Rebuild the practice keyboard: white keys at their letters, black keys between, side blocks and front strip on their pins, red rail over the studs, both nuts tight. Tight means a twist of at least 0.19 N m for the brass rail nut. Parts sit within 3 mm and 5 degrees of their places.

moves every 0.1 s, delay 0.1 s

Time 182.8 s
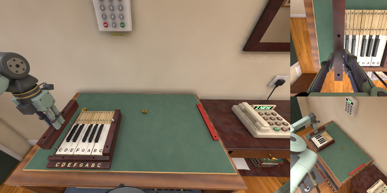C539 R405591322500600501600500497027e404551233

R500513501
R500517501
R500518500
R500519500
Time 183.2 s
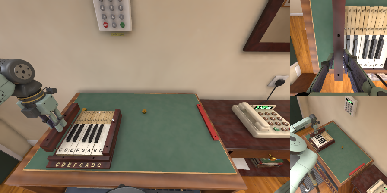C539 R405598322500600500600500497027e403554234

R500519500
R500518500
R500515500
R500510500
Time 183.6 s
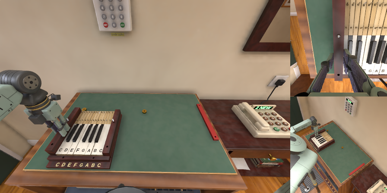C539 R405605322500600500600500497027e402558233

R500505500
hold
hold
hold
R500500501499500500514
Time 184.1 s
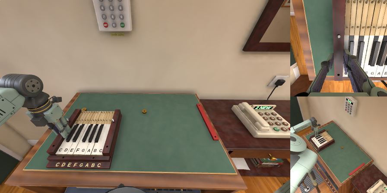C539 R405607322500600500600500497027e402558232

R500500501499500500504
hold
hold
hold
